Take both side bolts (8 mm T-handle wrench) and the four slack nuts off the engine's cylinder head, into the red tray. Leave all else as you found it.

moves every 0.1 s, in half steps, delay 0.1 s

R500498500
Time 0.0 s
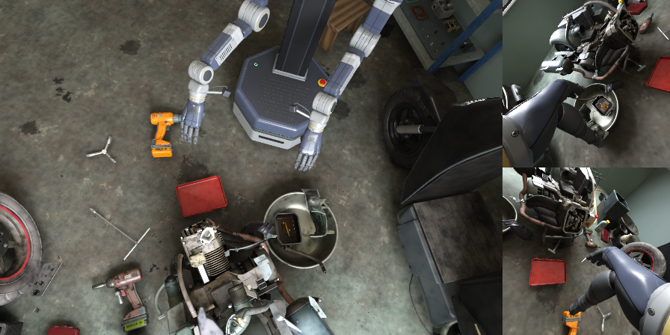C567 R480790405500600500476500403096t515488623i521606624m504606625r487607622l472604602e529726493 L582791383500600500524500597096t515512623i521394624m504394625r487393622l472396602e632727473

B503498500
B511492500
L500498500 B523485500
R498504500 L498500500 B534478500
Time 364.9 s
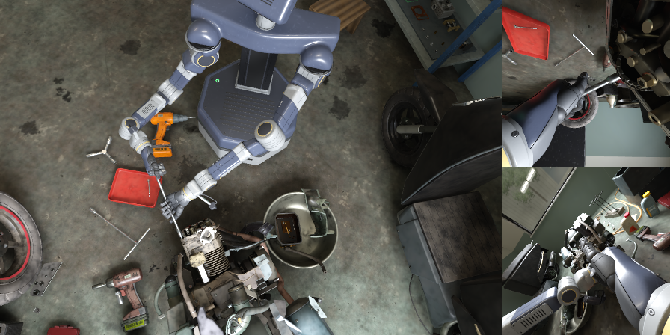C567 R460792361597511478476514404000t563597580i523546556m505544552r488542546l470546553e445814464 L448821319438487423541411481000t554400578i523453556m505455553r488458547l470458544e548766390

R499492492513510477500t496501499
R501492494510508479500t496501499
Rt496501499
R501494494l500501498
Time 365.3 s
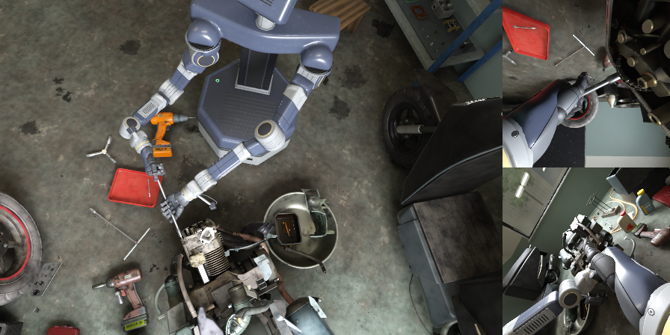C567 R459792360597509475474517405000t557599578i522544557m505544552r488542546l471545553e446815464 L448821319438487423542411481000t554400578i523453556m505455553r488458547l470458544e548766390

Rt498501500
hold
Rl500501498
R499492492511510473500
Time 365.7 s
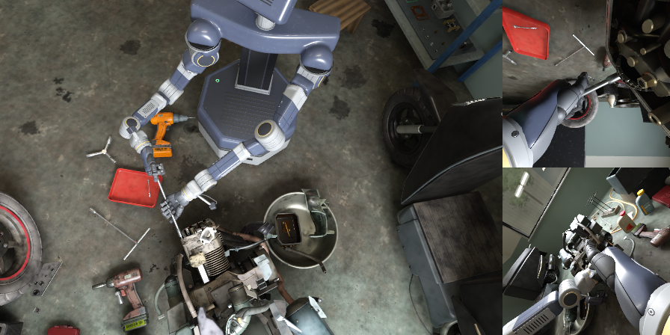C567 R459792360596509475474517405000t554600578i522544558m505544552r488542547l471545552e446815464 L448821319438487423542411481000t554400578i523453556m505455553r488458547l470458544e548766390

R495490487514514465500
R492488485516516462500
R492486485517516460500l500501498
R493486487515514459500
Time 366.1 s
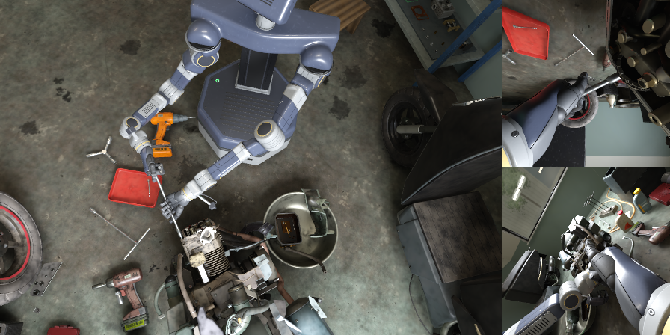C567 R458792360596506473472520406000t554600578i521542559m505544552r488542547l471544552e446815464 L448821319438487423542411481000t554400578i523453556m505455553r488458547l470458544e548766390

hold
hold
R495488489
Rl500501498
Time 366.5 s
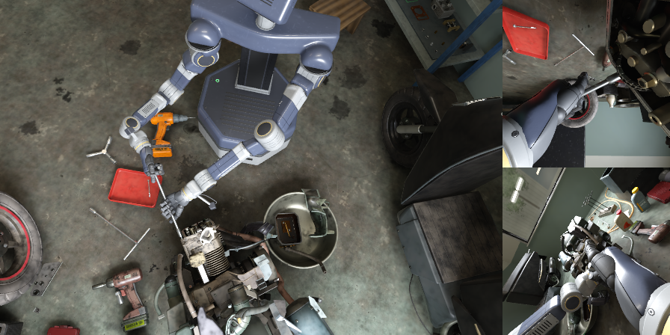C567 R458791359596505472472521406000t554600578i521540561m505544552r488542547l471544551e446815464 L448821319438487423542411482000t554400578i523453556m505455553r488458547l470458544e547766390

hold
hold
hold
R497490492510510467500
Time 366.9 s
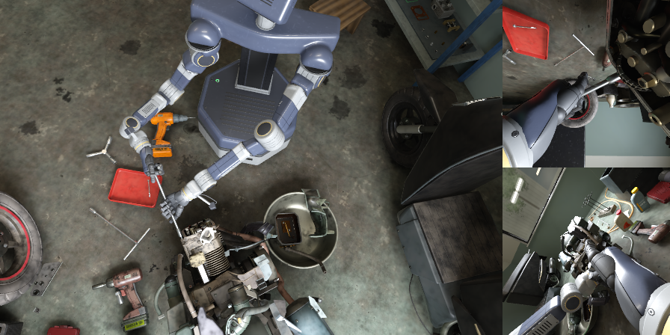C567 R458791359596505472471522407000t554600578i521540561m505544552r488542547l471544550e446815464 L448821319438487423542411481000t554400578i523453556m505455553r488458547l470458544e547766390

R502494496507506477500
R506496499504502484500
R508498501501498490500 L506490505
R508500503500496496500
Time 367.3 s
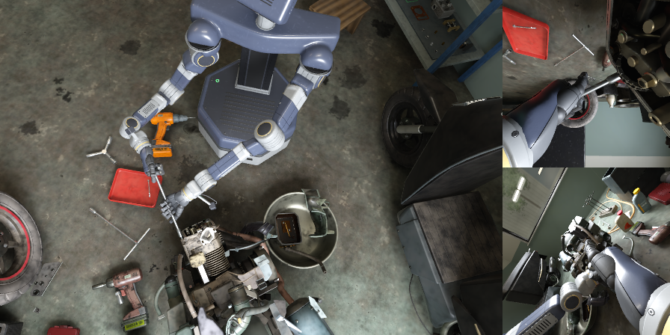C567 R458791359596507473472519406000t554600578i522541560m505544552r488542547l471544550e446815464 L448821319438487423542411481000t554400578i523453556m505455553r488458547l470458544e548766390

R508502505498494500500 L504490504
R507504507496492504500
R507506507495490508500
R507508507495490511500 L504492504
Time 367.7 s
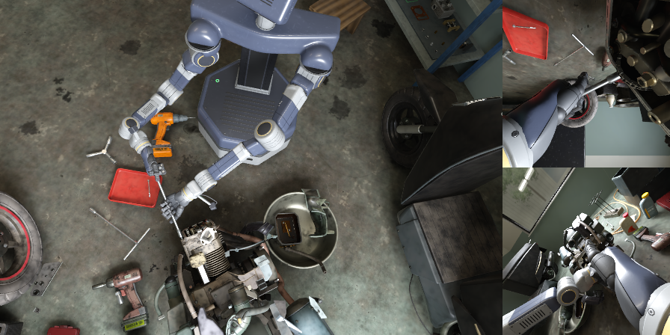C567 R460793361597515479477512403000t554600578i523547556m505545553r488542547l471543550e445814463 L449821319438487423542411482000t554400578i523453556m505455553r488458547l470458544e548765390

R505510509493490513500l500502498
R505508507493492509500
R504504504495494506500
Rl499501499
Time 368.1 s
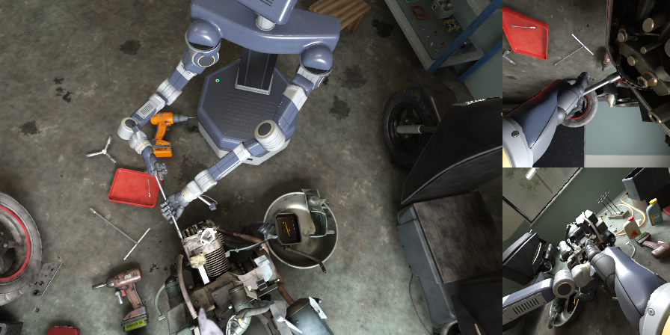C567 R461795363596524484483505402000t554600578i523547556m505545553r488542547l471543549e444813462 L449821318438487423542411482000t554400578i523453556m505455553r488458547l470458544e548766390

hold
Rl499501499
hold
Rl500502498
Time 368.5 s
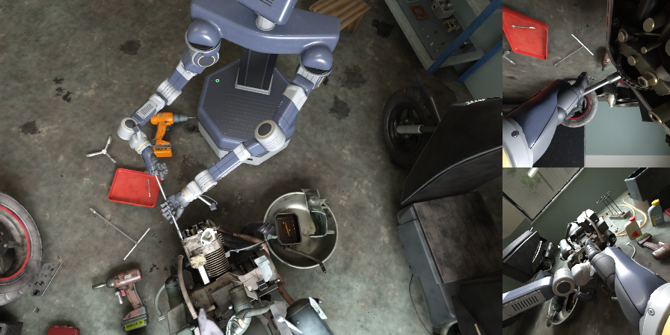C567 R461795363596526485484504401000t554600578i523547556m505545553r488542547l471543548e444813462 L449821318438487423542411482000t554400578i523453556m505455553r488458547l470458544e548766390

hold
hold
R502500504497496506500l500501499
R504502504495494511500l500501499
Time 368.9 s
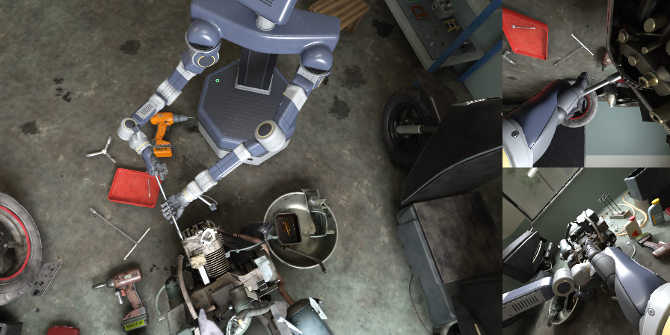C567 R461795363596525486484504401000t554600578i523547557m505545553r488542547l471543547e444813462 L449821318438486423542411482000t554400578i523453556m505455553r488458547l470458544e548766390

R508508505490490517500 L504496504
R510510505487488523500l499501499 L504496502
R509512507487486525500 L506498503
R509512511487486525500
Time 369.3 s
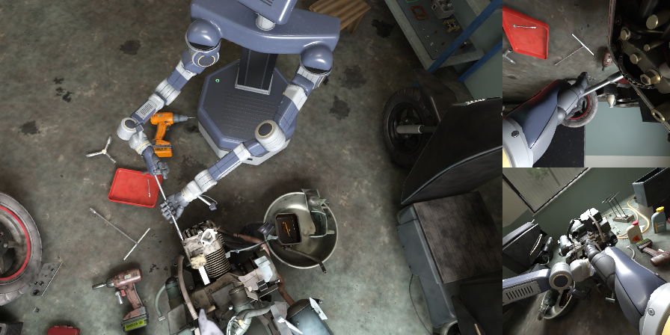C567 R462797364592537489490496401000t554600578i523547556m505545553r488542547l471542546e443812462 L449820318438487423542411481000t554400578i523453556m505455553r488458547l470458544e548766390

R505510509490488519500l500502499
R503506506493490513500
hold
Rl500501499
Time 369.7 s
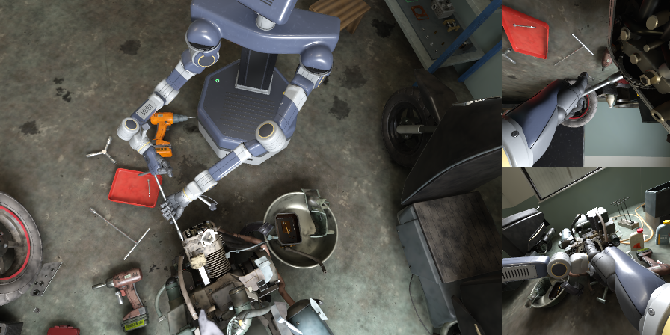C567 R463801366587549494499489401000t554600578i523547556m505545553r488542547l471542546e442812461 L449820318438488422542411481000t554400578i523453556m505455553r488458547l470458544e549767389

hold
hold
hold
Rl499501499
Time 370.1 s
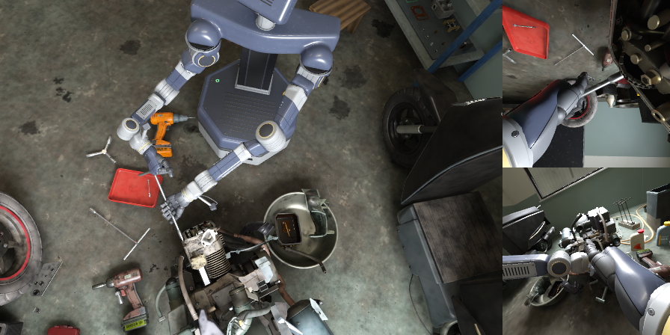C567 R463801366587550494500488401000t554600578i523547556m505545553r488542547l471542545e441812461 L449820318438488422542411481000t554400578i523453556m505455553r488458547l470458544e549767389

hold
hold
L504498504
R500498502500500502500
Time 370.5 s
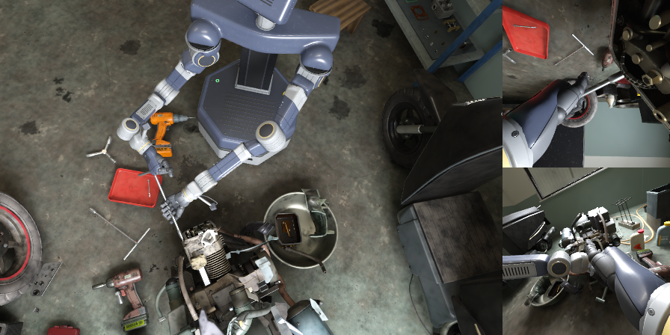C567 R463801366587550494500488401000t554600578i523547556m505545553r488542547l470542545e441812461 L449820318438488422542411481000t554400578i523453556m505455553r488458547l470458544e549767389

hold
Rm500503499
R500498500i500501499m500501499r500501501l500500501
hold
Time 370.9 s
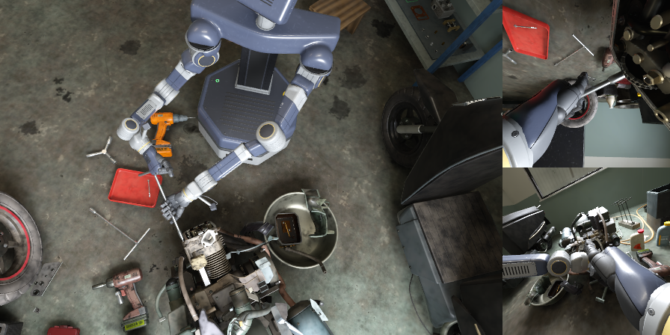C567 R463801366586550494500488401000t554600578i523547556m505545553r488542547l470542545e441812461 L449820318438488422541411480000t554400578i523453556m505455553r488458547l470458544e549767389

hold
Rl500501501
hold
hold
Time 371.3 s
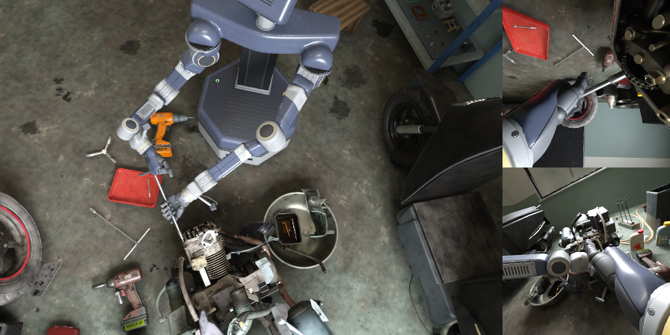C567 R463801366586550494500488401000t554600578i523546556m505544553r488542548l471542546e441812461 L449821318438488422541411480000t554400578i523453556m505455553r488458547l470458544e549767389

Rm500502499
Ri500503498m500504499r499503497l500502497 L504496504
hold
hold
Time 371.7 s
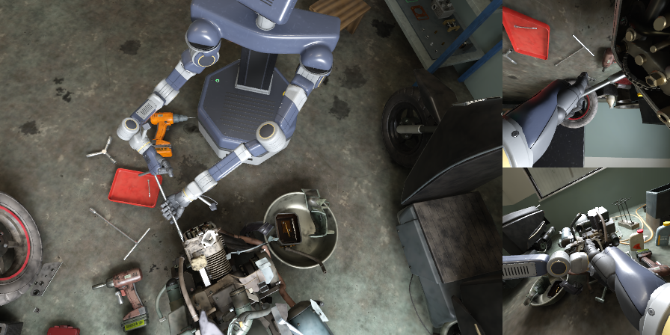C567 R463801366586550494500488401000t554600578i523547556m505545553r487542547l471542545e441812461 L449821318438488422541411480000t554400578i523453556m505455553r488458547l470458544e549767389

R502496500m500503499 L504494504
R502494500t499500500r500502499
R504494498i500501499m500501499r500501501l500500501 L504492502
R504496496
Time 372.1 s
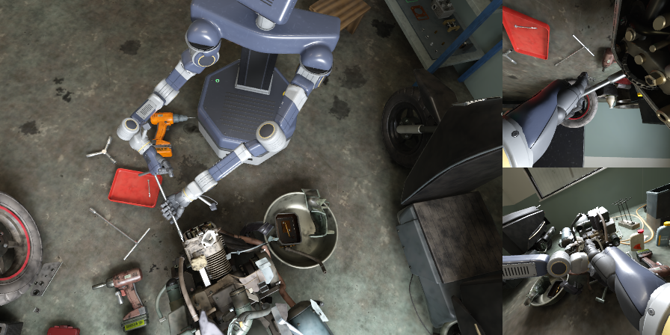C567 R463800366586550494500488401000t553600578i523547556m505545553r487542547l471542544e441811461 L449821318438488422541411480000t554400578i523453556m505455553r488458547l470458544e549767389

R504498496t501500500
R504500496m500502500 L504496504
R505502494l500501501
R505504494
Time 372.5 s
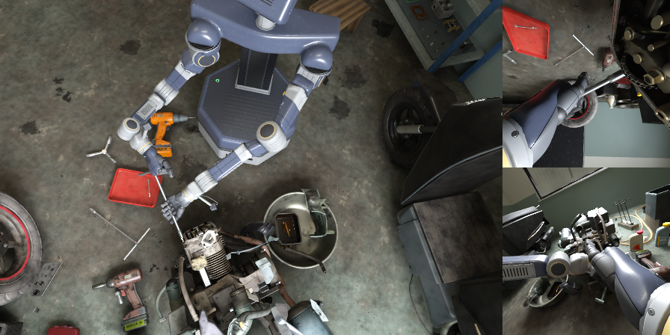C567 R463800365586551493499488401000t554600578i523546556m505544553r487542548l471541545e441811461 L449820318438488422542411480000t554400578i523453556m505455553r488458547l470458544e549767389

Ri501503499m500504499r500503498l499503498
R506504497
hold
hold
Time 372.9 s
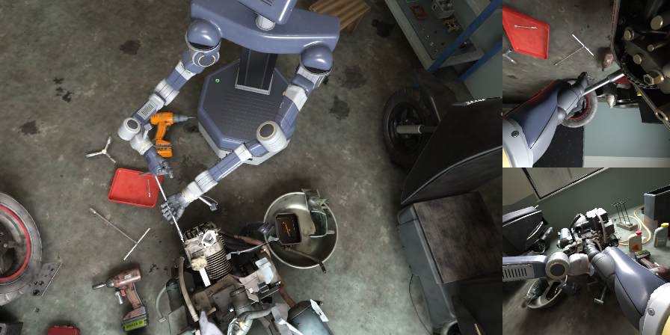C567 R463800365586551492498488401000t554600578i523546556m505544552r487542547l471542544e441811461 L449820318438488422542411480000t554400578i523453556m505455553r488458547l470458544e549767389

Rl500502499
hold
hold
hold
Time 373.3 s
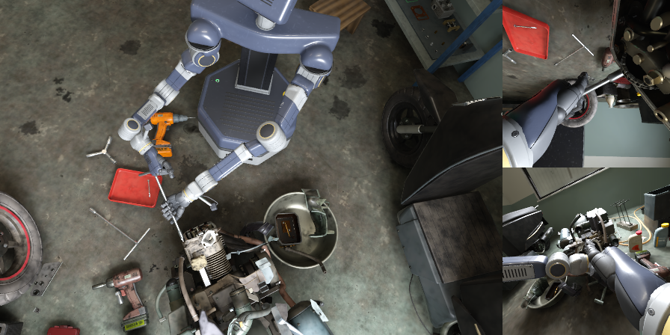C567 R464800364586551492498488401000t554600578i523546556m505545552r487542547l471542544e442812461 L449820318438488422542411480000t554400578i523453556m505455553r488458547l470458544e549767389

R502500502 L501494506
R499498506 L501494508
R499496508 L496492514
R497494510 L496492516
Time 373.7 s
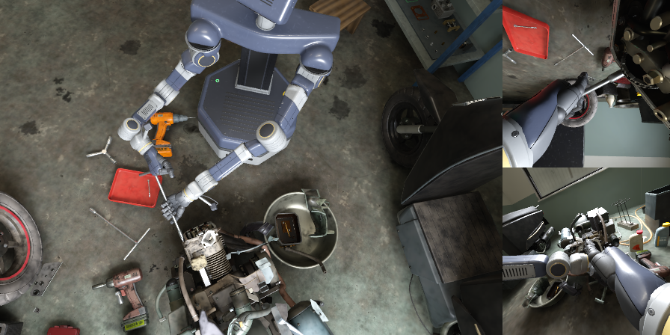C567 R464800365586551493499488401000t554600578i523547556m505545552r487542547l471542544e441812461 L449820318438488422542411480000t554400578i523453556m505455553r488458547l470458544e549766389

R497494510 L496490516
R497494508i500501496m500502496r500502497l499501499 L498492514
R499496506t502499500i499498507m500498508r501497509l500497508
Rt506497501i499505530m500503534r501501533l501501527
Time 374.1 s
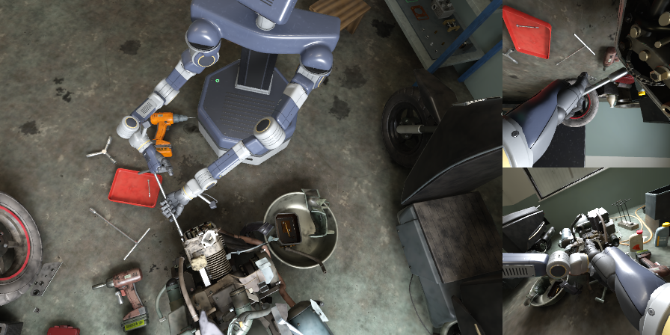C567 R463799367586550494500488401000t554600578i523546555m505544551r488542546l471541544e441812461 L449819320438488423542411480000t554400578i523453556m505455553r488458547l470458544e546760390

Rt508496502i500528545m499529555r500523553l499519543
Rt507497501i499536538m499539546r498540547l497528536
Rt505498501i500524517r498531523l497523518
Ri501512504m500516506r499515507
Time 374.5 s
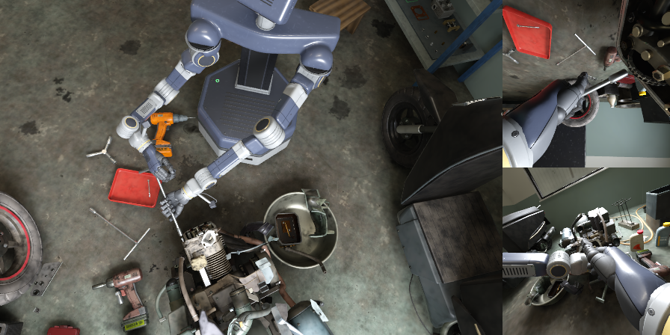C567 R463799367586550494500488401000t562596579i522573603m505573608r487568603l470560589e441812461 L448819320438488423541411480000t554400578i523453556m505455553r488458547l470458544e546760390

Ri501505501m500508502r500506501l499506501
hold
Rr500503500
hold
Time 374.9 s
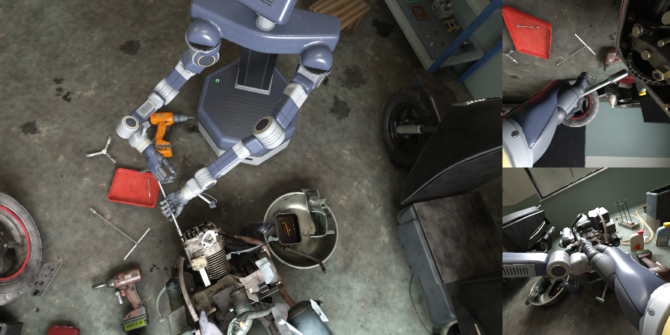C567 R463799367586550494500488401000t564596580i523580605m505584611r487578606l469568591e441811461 L448819320438488423541411480000t554400578i523453556m505455553r488458547l470458544e546760390

hold
R492494495498498504500
R479486492495496508500
R453470493497496508500
R428458498500500504500
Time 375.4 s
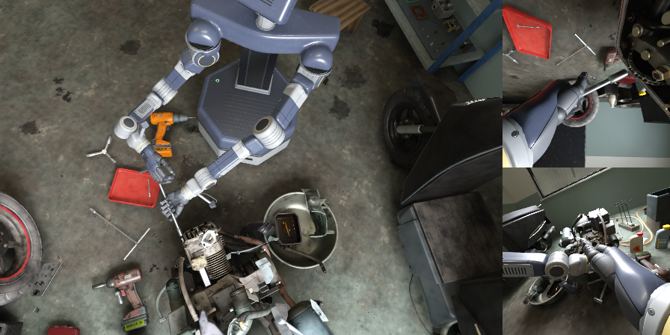C567 R460798366585552495502487401000t564596580i523580605m505584611r487578606l469569591e439810460 L448819320438488423541411480000t554400578i523453556m505455553r488458547l470458544e546760390

R413466503502506500500
R411484504504512500500
R409508506504518500500e477480512
R409526506506522501500e484486516
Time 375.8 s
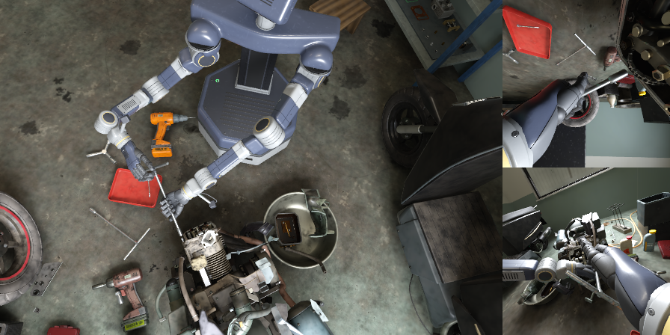C567 R443792366584554492498488401000t564596580i523580605m505584611r487578606l469569591e431802458 L448819320438488423541411480000t554400578i523453556m505455553r488458547l470458544e546760390

R414536499508524501500e489490509
R423542488508524501500e492490499
R431550472508522501500e493490489
R438554461506522501500e492488477
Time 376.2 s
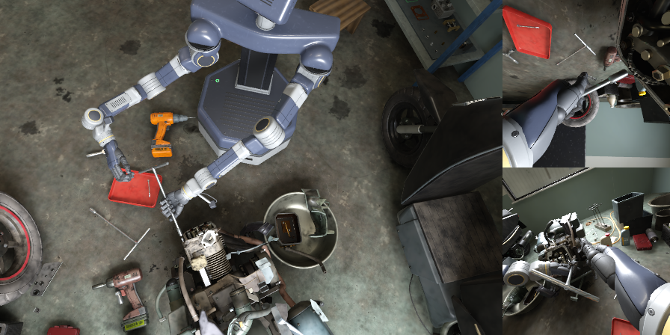C567 R423800365582554481481493402000t564596580i523580605m505584611r487578606l469569591e428800460 L448819320438488423541411480000t554400578i523453556m505455553r488458547l470458544e546760390

R443558451508522501500
R445560450508524503500
R447560448506524503500
R449560448506522501500
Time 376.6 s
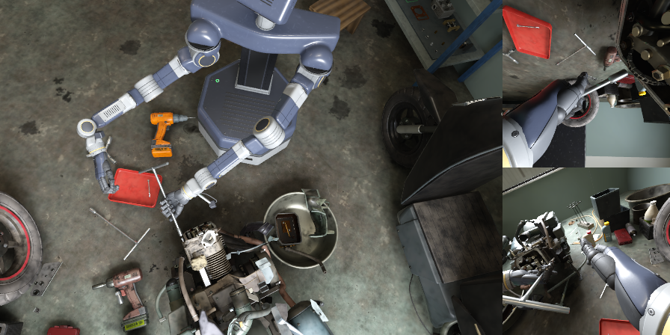C567 R410813354578556471466499406000t564596580i523580605m505584611r487578606l469569591e427797453 L448819320438488423541411480000t554400578i523453556m505455553r488458547l470458544e546760390

R460544459506516501500
R475528475504512502500
R489512487
hold
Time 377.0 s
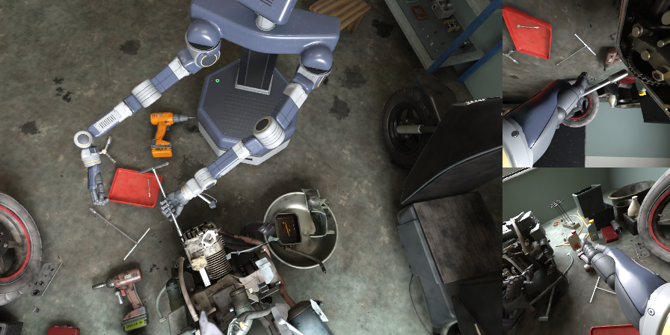C567 R401823345574557464454503411000t564596580i523580605m505584611r487578606l469569591e426792445 L448819320438488423541411480000t554400578i523453556m505455553r488458547l470458544e546760390

R502496500
hold
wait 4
L502494504
hold
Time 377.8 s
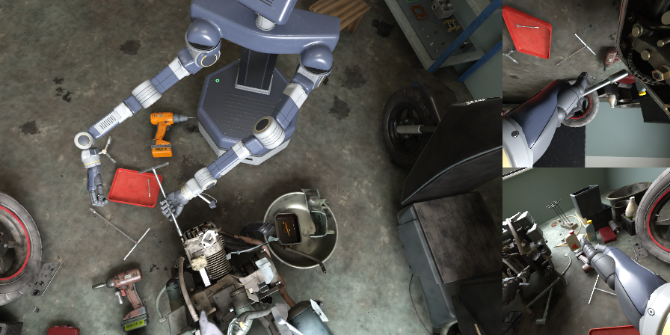C567 R400824345573558463453502412000t564596580i523580605m505584611r487578606l469569591e427792444 L448819320438488423541411480000t554400578i523453556m505455553r488458547l470458544e546760390

L499494506
L499496506502502500500
L499494506e500504498
L502494504e496496500
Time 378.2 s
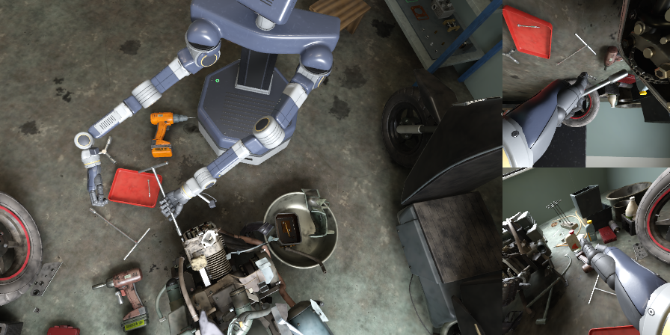C567 R400824345573558463453502412000t564596580i523580605m505584611r487578606l469569591e427792444 L448819321437488423541411480000t554400578i523453556m505455553r488458547l470458544e546760390

L497492508502502502500e498496502
L499494506e500502498
L499496508
L499496508502502500500
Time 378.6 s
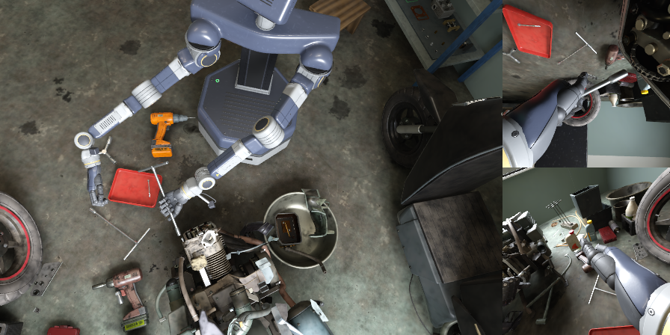C567 R400824345573558463453502412000t564596580i523580605m505584611r487578606l469569591e427792444 L447818321436488424542411480000t554400578i523453556m505455553r488458547l470458544e546760390

L499496508
L501496506504502500500
Re498496500 L499496508504504500500e500498500
L499496508e495496506
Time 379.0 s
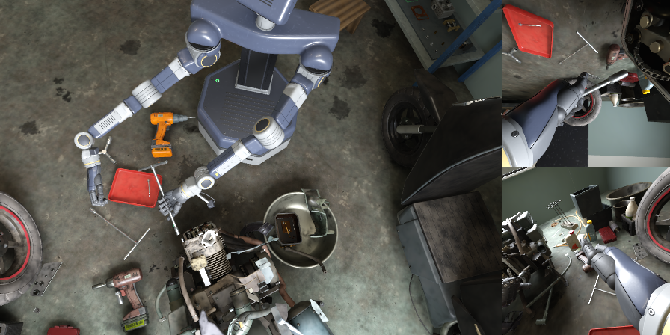C567 R400824345573558463453502412000t564596580i523580605m505584611r487578606l469569591e426794445 L446818322436488424542412479000t554400578i523453556m505455553r488458547l470458544e546761390

L497494512e495500506
L501506510504502498500e500500502
L501496506e500496500
L501496508504502498500e500498498
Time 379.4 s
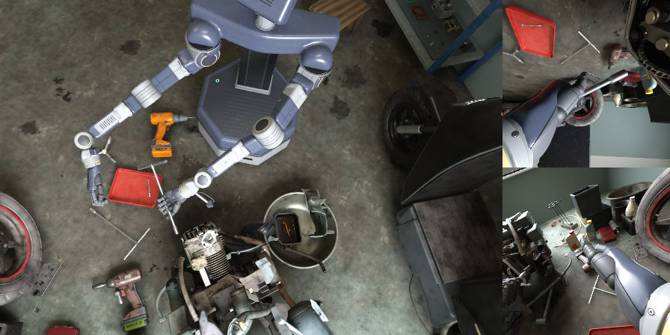C567 R400824345573558463453502412000t564596580i523580605m505584611r487578606l469569591e426792445 L445818322434488426541412478000t554400578i523453556m505455553r488458547l470458544e546761390

Le500498498
L504500504
hold
L502500502502500498500
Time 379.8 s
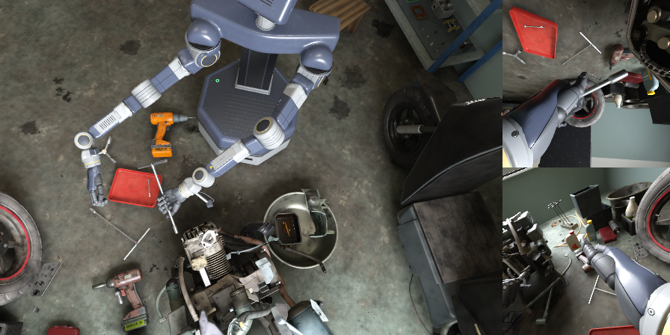C567 R400824345573558463453502412000t564596580i523580605m505584611r487578606l469569591e426792445 L445818323434490426540411476000t554400578i523453556m505455553r488458547l470458544e546761390

hold
L502498502502500498500e500504500
L504500502502500498500
L504500500
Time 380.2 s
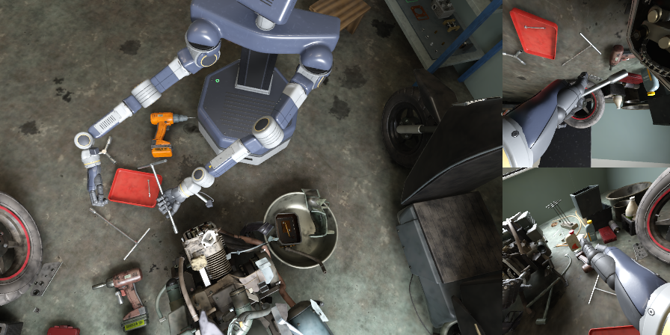C567 R400824345573558463453502412000t564596580i523580605m505584611r487578606l469569591e426792445 L444819323433490426539411476000t554400578i523453556m505455553r488458547l470458544e545761390

L504498498502498498500
Le498502502
L502496498500498498500
L504498496
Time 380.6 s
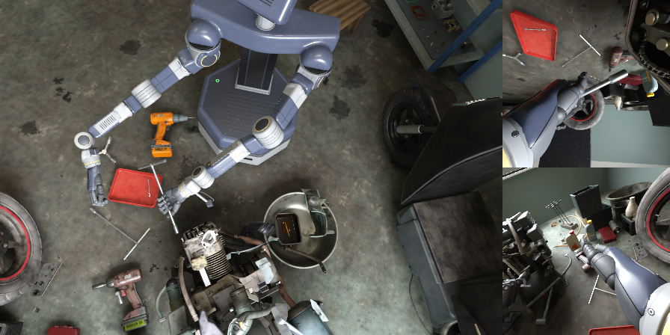C567 R400824345573558463453502412000t564596580i523580605m505584611r487578606l469569591e426792445 L445819323433491426538411476000t554400578i523453556m505455553r488458547l470458544e546761390

Le502506500
L502496500502498500500
L504496498e500508498
L502494498e502510498
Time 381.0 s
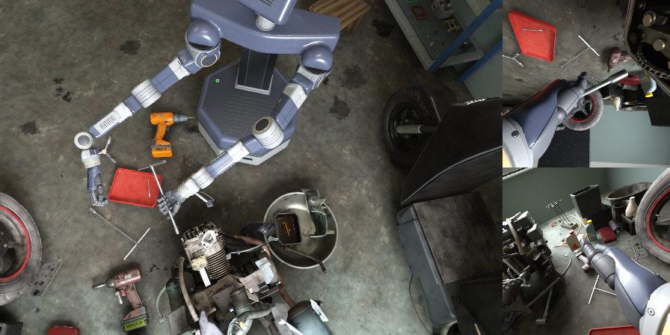C567 R400824345573558463453502412000t564596580i523580605m505584611r487578606l469569591e426792445 L445819323434492425537410478000t554400578i523453556m505455553r488458547l470458544e545761390

L504496498502498500500e500504500
L502494500500498500500e498500502
Le500504500
hold
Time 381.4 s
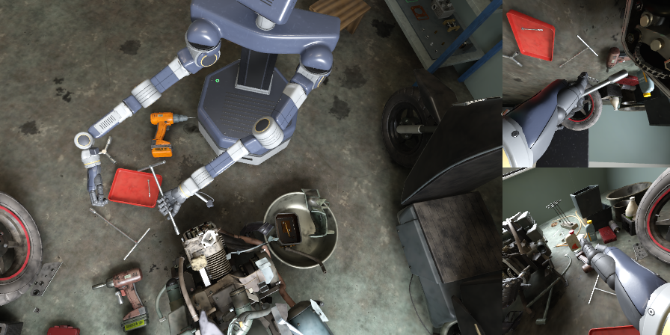C567 R400824345573558463453502412000t564596580i523580605m505584611r487578606l469569591e426792445 L445819322435491424538410478000t554400578i523453556m505455553r488458547l470458544e545761390

L504496502
hold
hold
hold
